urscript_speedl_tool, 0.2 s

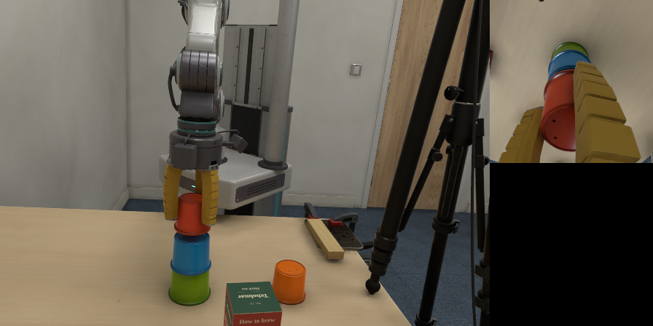R -71 268 599, 0 100 0, -76 0 65, 53. Camera 425, 2 27 96, 100 -8 0

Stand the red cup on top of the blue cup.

speedl(in_tool([0.003, -0.003, 0.045, 0.00, 0.00, 0.00]), a=5)
rq_move(132)
